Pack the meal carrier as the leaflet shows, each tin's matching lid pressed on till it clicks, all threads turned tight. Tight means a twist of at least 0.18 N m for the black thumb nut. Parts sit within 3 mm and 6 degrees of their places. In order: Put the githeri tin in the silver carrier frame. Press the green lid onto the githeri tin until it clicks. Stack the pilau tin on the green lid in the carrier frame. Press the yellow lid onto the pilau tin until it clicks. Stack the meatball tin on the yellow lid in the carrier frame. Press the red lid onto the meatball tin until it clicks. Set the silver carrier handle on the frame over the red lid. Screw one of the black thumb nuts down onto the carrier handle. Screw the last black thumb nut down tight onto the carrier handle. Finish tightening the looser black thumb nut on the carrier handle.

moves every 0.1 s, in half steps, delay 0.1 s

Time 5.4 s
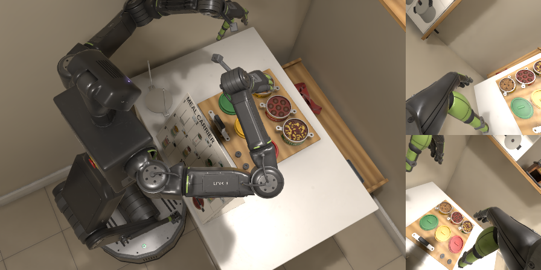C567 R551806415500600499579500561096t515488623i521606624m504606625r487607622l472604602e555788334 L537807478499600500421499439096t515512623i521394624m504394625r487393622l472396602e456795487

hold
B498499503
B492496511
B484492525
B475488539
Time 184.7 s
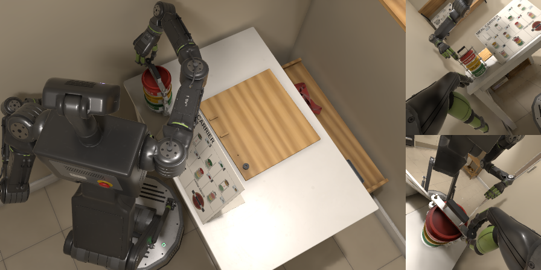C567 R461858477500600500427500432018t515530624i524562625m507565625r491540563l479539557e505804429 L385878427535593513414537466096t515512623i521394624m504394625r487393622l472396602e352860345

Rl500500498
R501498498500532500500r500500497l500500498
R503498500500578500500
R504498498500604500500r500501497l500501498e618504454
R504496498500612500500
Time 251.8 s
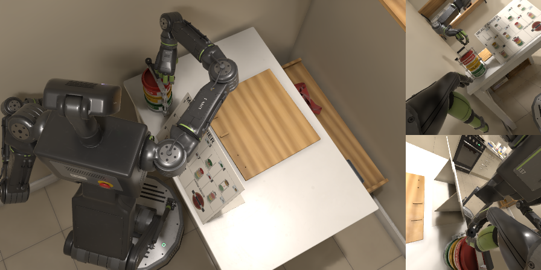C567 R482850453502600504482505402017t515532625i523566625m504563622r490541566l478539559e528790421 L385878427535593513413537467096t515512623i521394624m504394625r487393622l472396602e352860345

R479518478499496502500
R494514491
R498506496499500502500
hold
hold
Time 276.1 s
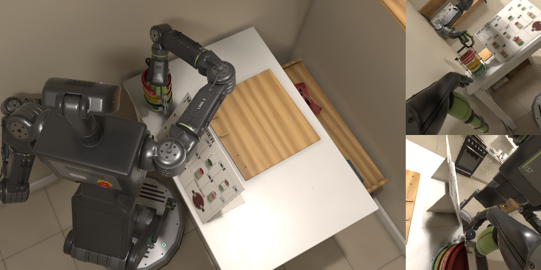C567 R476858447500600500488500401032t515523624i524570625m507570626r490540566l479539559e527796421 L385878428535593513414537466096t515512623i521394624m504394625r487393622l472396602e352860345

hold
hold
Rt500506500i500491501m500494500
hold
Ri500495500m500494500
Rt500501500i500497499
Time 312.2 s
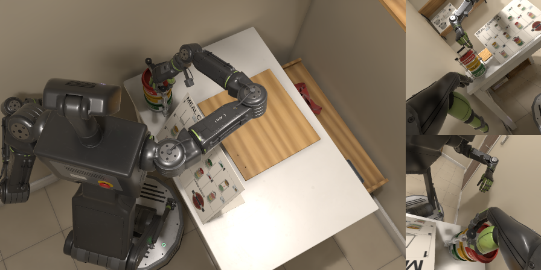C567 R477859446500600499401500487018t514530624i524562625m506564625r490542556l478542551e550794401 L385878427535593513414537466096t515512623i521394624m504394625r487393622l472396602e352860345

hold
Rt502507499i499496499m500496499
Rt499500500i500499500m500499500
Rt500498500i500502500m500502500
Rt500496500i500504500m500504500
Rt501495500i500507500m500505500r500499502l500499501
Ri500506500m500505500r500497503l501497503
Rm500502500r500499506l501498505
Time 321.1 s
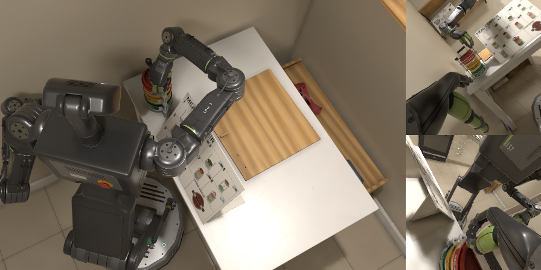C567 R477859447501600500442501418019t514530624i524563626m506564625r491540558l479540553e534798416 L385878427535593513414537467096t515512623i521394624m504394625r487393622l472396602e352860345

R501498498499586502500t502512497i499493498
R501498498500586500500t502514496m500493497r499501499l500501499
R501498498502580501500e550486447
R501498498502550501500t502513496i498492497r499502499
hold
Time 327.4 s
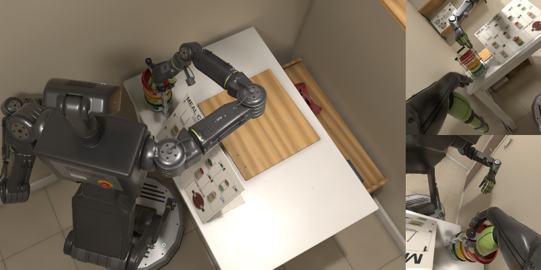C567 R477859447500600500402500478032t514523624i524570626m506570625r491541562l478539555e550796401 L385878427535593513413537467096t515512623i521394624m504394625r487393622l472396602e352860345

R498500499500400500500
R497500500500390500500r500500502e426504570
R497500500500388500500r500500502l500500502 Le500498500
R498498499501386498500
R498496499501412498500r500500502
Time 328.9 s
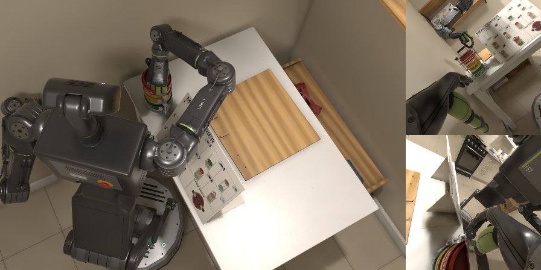C567 R477859447500600500487500401022t515527624i524564626m506564626r491541566l479539559e527797421 L385878427535593513414537466096t515512623i521394624m504394625r487393622l472396602e352860345

Rt501515496i499495498m500496498r499500497l500500497
Rt501515496i499494498m500495498
Ri499493498m500494498r500500497
Rr500500497l501501498
Rt501511497i499494498m500495498l501501498
Rt500509498i499496499m500496499r500500497l501501498
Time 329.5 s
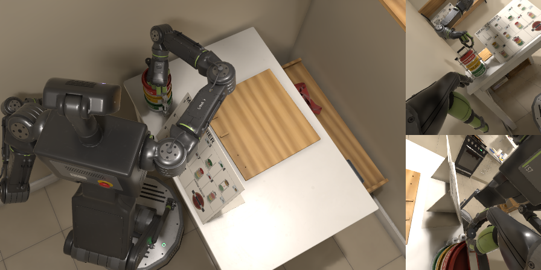C567 R477859447500600500487500401019t515530624i524564625m506564625r490540562l479540556e527797421 L385878428535593513413537467096t515512623i521394624m504394625r487393622l472396602e352860345

R502498497500524500500l500500498
R502498497500568500500r500501497l500500498
R502498497500598500500t501509498l500500498e567502454
R502498497500606500500
R502498497500608500500t503511497i500495499m499495498r500501498l500501499e576494434
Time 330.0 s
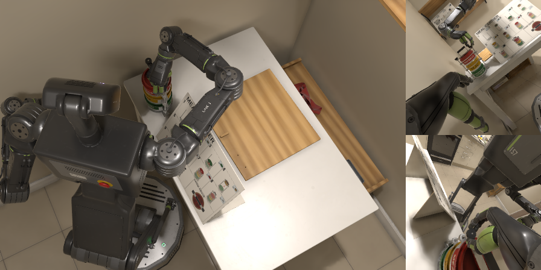C567 R477859447501600500447500415019t514530624i523564625m507565625r490541558l479540553e535798416 L385878428535593513414537467096t515512623i521394624m504394625r487393622l472396602e352860345

R501500498502610501500t503512496i500494498m499494497l500501499
R501498498500584503500t503513496i499493498m500493497
R501496498500540503500r500501499l500501499
R501498498500512500500
hold
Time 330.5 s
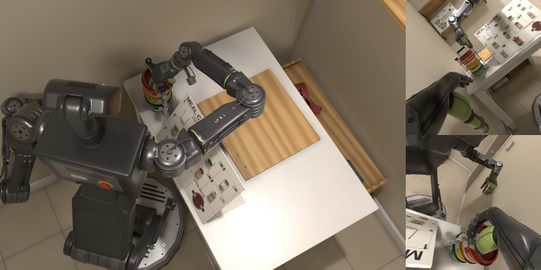C567 R477859446500600500403500477018t514531624i524564625m506565625r490542556l478542551e549797402 L386878427535593513413537467096t515512623i521394624m504394625r487393622l472396602e352861345

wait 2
Rt502506499i499497499m500496499
Rt500499500i500499500m500499500
Rt500498500i500502500m500502500
Rt500496500i500504500m500504500
Ri500504500
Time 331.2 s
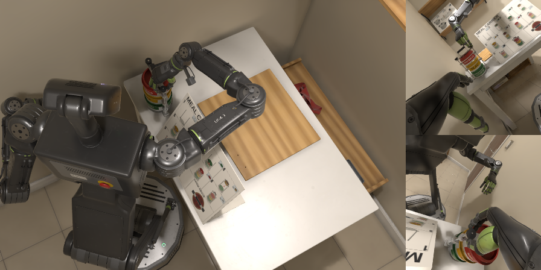C567 R477859446500600500402500478022t514529624i524565625m507567625r490543556l478542551e550797402 L385878427535593513413537467096t515512623i521394624m504394625r487393622l472396602e352861345

Rt500497500m500503500
Ri500502500m500501500r500498502l500499501
Rt501498500r500498506l501497503
R498498499500474500500r500500505l500498504
R498498499500432500500r500499503l501498506e460502545
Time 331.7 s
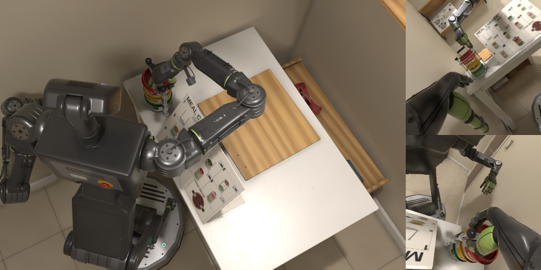C567 R477859446500600500403500476029t514525624i524569625m507570625r490541560l478540553e550797402 L386878427535593513413537467096t515512623i521394624m504394625r487393622l472396602e352861345

R498500499500402500500t500499501r500500502 Le501496498
R497500500500392500500r500500502l501500504
R497498500500390500500r500500502l500500502
R498500499501390498500r500500502l500500502e426496553
R500498497501414498500r500500502
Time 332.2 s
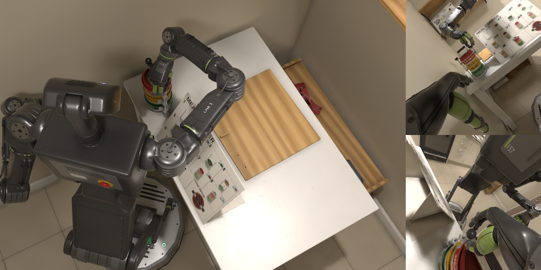C567 R477859447499600500459500409031t515524625i524569625m507570625r490541563l479539559e534798416 L385878428535593513414537466096t515512623i521394624m504394625r487393622l472396602e352860345

R500498497501458498500r500500502
hold
hold
hold
R501498498500500500500
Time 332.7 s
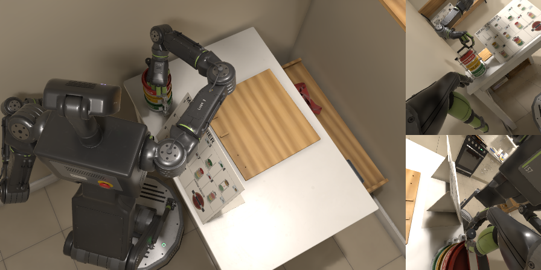C567 R477859447500600500487500401031t515524625i524569625m507570625r490541565l479539560e527797421 L385878427535593513413537467096t515512623i521394624m504394625r487393622l472396602e352861345

Rt500507500i500495500m500495500
R501498496
R501498496i500495500m500495500
Rt500501500i500495500m500495500
Rt501506498i499498499m500498499
Rt501511497i499496499m499496498r500500498l500500498
Rt502517495i499495498m499495497r500500497l501500497
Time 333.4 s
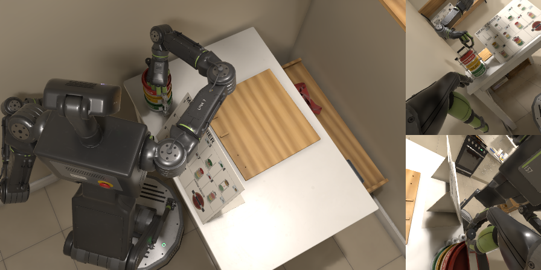C567 R477859447500600500487500401021t515528625i524564625m507565625r490541565l479539560e527797421 L385878427535593513413537467096t515512623i521394624m504394625r487393622l472396602e352861345

Ri499494498
Rm500494498r500500497l501501497
Rt501513496r500500497
Rt501511497i499496499m500495498l500500498
Rt501513496i499495499r500500497l500500498
R500496497500508500500t501512497i500496499l500500498
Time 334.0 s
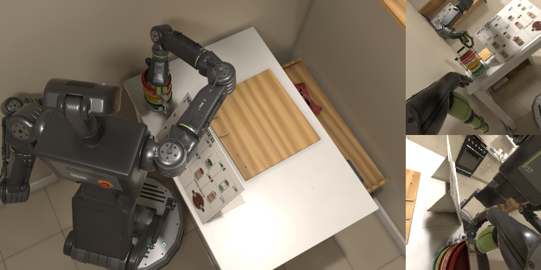C567 R477859447500600500487500401019t515530624i523563625m506564625r490541560l479540555e527797421 L385878427535593513413537467096t515512623i521394624m504394625r487393622l472396602e352861345

R500496497500544500500r500501497l500501498
R501498496500584500500t501511497m500496499l500501498e554502465
R502498497500604500500i499496499
R502496497499606502500r499501499l500501499
R502498497499608502500e576496431
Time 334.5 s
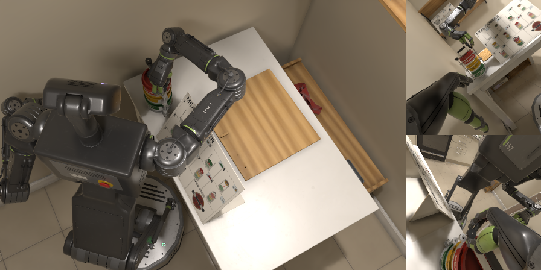C567 R477859447501600500440501420019t514530624i524564625m506565625r491541557l479541552e537797415 L385878427535593513414537467096t515512623i521394624m504394625r487393622l472396602e352860345

R500498497500600500500t501512497i499495499m500494498r499501499l500501499 Le500498500
R500496497502562501500t502513496i499494498m500493497r500501499
R500496500502522501500t503515496m500492497
R500498500
R500496500500500500500
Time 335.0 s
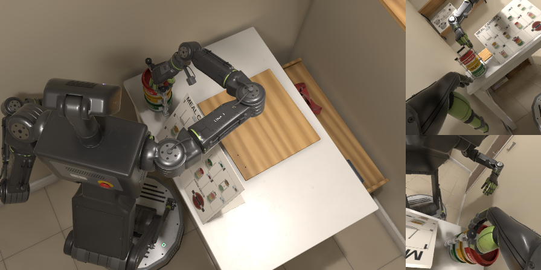C567 R477859446500600500403500476019t513530624i524563625m507565625r490543556l478542551e549795403 L386878427535593513414537466096t515512623i521394624m504394625r487393622l472396602e352860345

Rm499492497
hold
Rt501507498i499497499m500496498
Rt500499500i500499500m501500500
Rt500498500i500502500m501502500
Rt500496500i500504500m500504500
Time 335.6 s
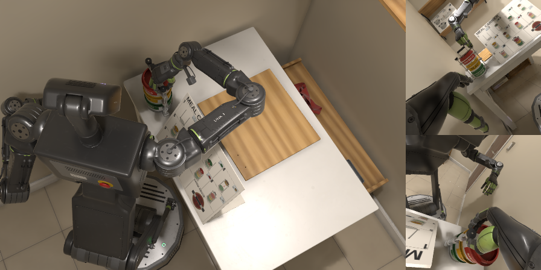C567 R477859446500600500403500476021t514529624i524564625m507566625r490543556l478542551e549795402 L385878427535593513413537467096t515512623i521394624m504394625r487393622l472396602e352860345

R501498498t501494500i500506500m500505500r500499502l500499501
Rm499503500r500497503l501497503
Rt501497500i500502500r500498506l500499504
Rr500499504l500499503
R500500497500476500500m500499500r500500503l500501504
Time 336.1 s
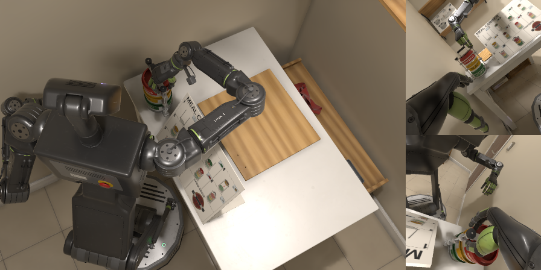C567 R477859447500600500403500476032t515523624i524570625m506571625r490540560l478540554e549795402 L385878427535593513413537467096t515512623i521394624m504394625r487393622l472396602e352860345

R500500497500434500500r500500502l501499504
R497498500500404500500r500500502l501499504
R497498500501394498500r500500502e429502565
R497498500501392498500r500500502 Le500500500
R497496498500392500500r500500502
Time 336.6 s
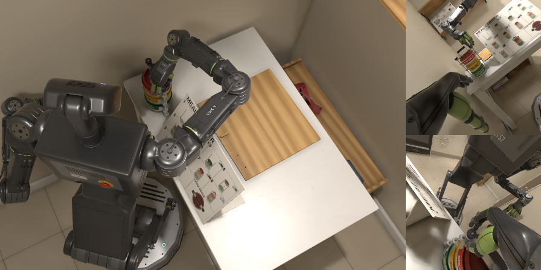C567 R477859447500600500442500418031t515523624i524570625m506570625r490540564l479539559e538798413 L385878428535593513413537467096t515512623i521394624m504394625r487393622l472396602e352861345

R497496498500416500500r500500502
R500500497500458500500
hold
hold
R502498497501500498500
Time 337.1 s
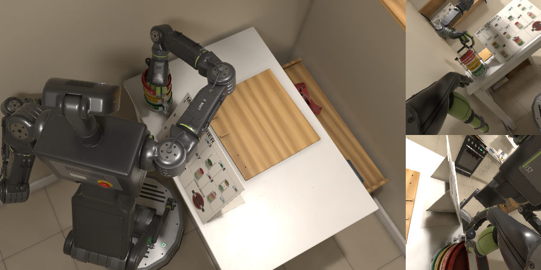C567 R476859447499600500487500401031t515523624i524570625m506570625r490540566l479539559e527797421 L385878427535593513414537466096t515512623i521394624m504394625r487393622l472396602e352860345

hold
hold
Rt500505500i499495500m500495500
R501498498
Rt500505500m500495500
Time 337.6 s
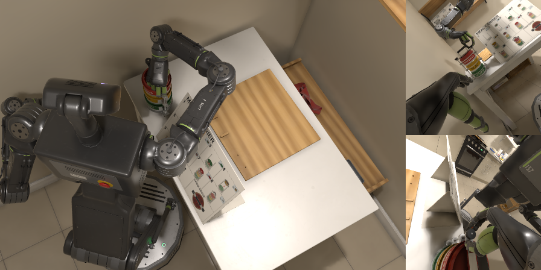C567 R477859447500600500487500401027t515525624i524568625m506567626r490540566l479539559e527797421 L385878427535593513414537466096t515512623i521394624m504394625r487393622l472396602e352860345

Rt500504500i500495500m500495500
Rt500499500m500498500
Rt501504499i500499500m500497499
Rt501510497i499497498m500496497r500500497l500501498
Rt502516496i499495498m499494497l501500497
Rt501514496r500500497
Ri499494499m499493498r500500497l501501497
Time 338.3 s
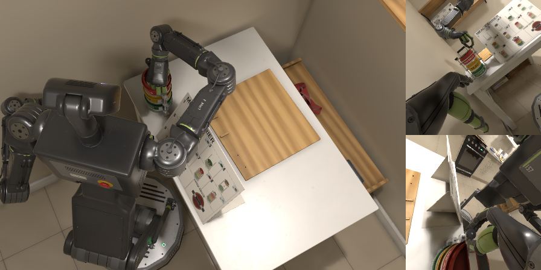C567 R477859447500600500487500401019t515530624i523564625m506564625r490540563l479539557e527797421 L385878428535593513414537466096t515512623i521394624m504394625r487393622l472396602e352860345

Rr500500497l500500498
Rl500500498
R500498497500524500500r500500497l500500498
R500498497500566500500e539504476
R502498497500594500500
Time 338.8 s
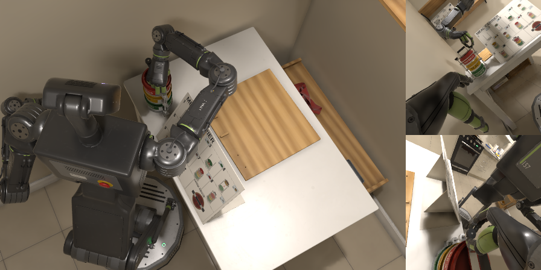C567 R477859447501600500474500403019t515530624i523564625m506564625r490540559l479540554e528797421 L385878427535593513414537466096t515512623i521394624m504394625r487393622l472396602e352860345

R502498497500604500500i499494498r500501498l500501498e574498444
R502498497500606500500
R501498498502606501500e570494432
R501498498500582503500r499501499l500501499 Le502496501
R501498498500540503500
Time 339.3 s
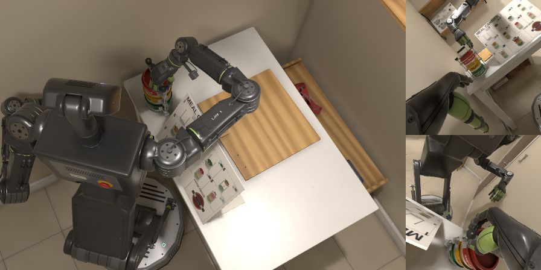C567 R477859446501600500407501464019t514530624i523563625m506564626r491541557l479541552e546797406 L385878427535593513414537467096t515512623i521394624m504394625r487393622l472396602e352860345

R500498500500512500500
R500496500t504512497m500492497r500502499
hold
Rt502506498i500497499m500496498r500501500
Rt499500500i500499500m499500500r500499500
